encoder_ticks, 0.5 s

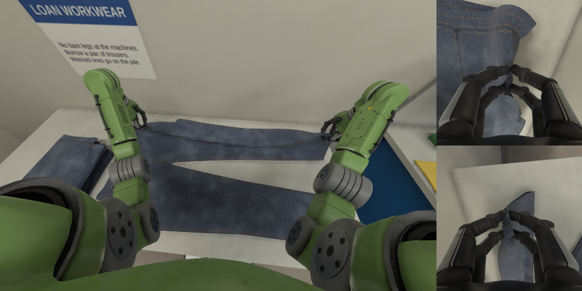R joints 31 15 72 29 132 139 -80, 556 -455 137, 17 0 -99, -99 3 -17, 0, tips 18 -12 145, 18 4 143, -18 7 143, -18 -9 145. L joints 27 15 57 55 109 165 -94, 551 420 138, 17 1 -99, 98 10 17, 0, tips 19 9 144, 18 -6 143, -18 -8 144, -18 7 143. Torso joints 626. Base. Camera 105 6 661, 56 5 -82, 9 -100 0
2398,2223,2871,2383,3547,3635,1134,0,18,-12,145,18,4,143,-18,7,143,-18,-9,145,2359,2222,2691,2679,3292,3925,974,0,19,9,144,18,-6,143,-18,-8,144,-18,7,143,626,0,0,2048

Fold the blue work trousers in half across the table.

2462,2030,3002,2537,3621,3643,1083,0,18,9,133,18,-22,127,-18,-21,127,-18,22,126,2417,2059,2812,2813,3366,3925,908,0,19,-11,133,18,20,127,-18,20,127,-18,-21,126,626,0,0,2048
